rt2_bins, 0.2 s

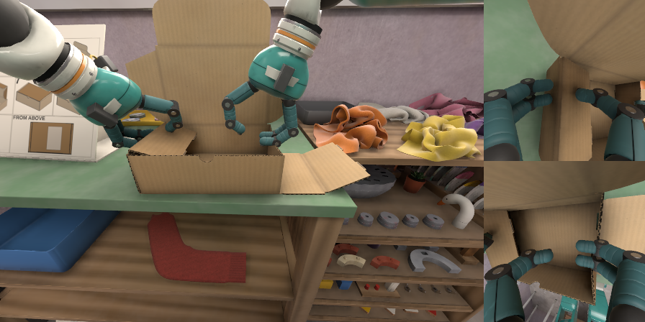R 511 -15 918, 12 36 -93, -1 -93 -36, 30, tips 0 -24 129, 12 23 131, -12 23 131. L 534 155 915, 62 -32 -71, 0 -91 41, 30, tips 0 24 129, 12 -23 131, -12 -24 131. Base. Head 0 29. Camera 197 0 1039, 88 0 -48, 0 -100 0

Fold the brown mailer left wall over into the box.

0 128 128 128 128 128 128 190 128 128 128 128 128 128 128 128 128 129 129 116 146 115 131 192 128 129 129 128 128 128 128 128 128 128 128 128 128 128
